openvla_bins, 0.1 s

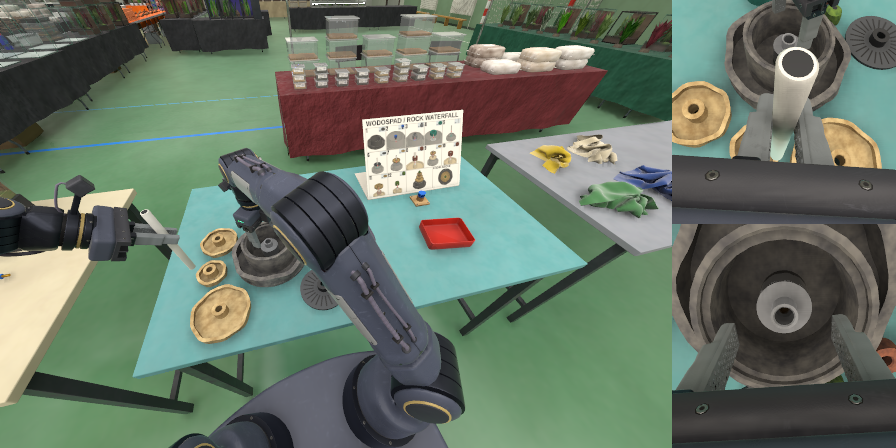R -207 28 652, 0 68 74, 39 -68 62, 71. L -365 26 496, 62 11 78, 59 59 -55, 15. Base. Head -21 47. Camera 606, 0 -68 -73

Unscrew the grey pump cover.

128 131 131 128 128 128 164 128 128 128 128 128 128 3 128 128 128 128 128
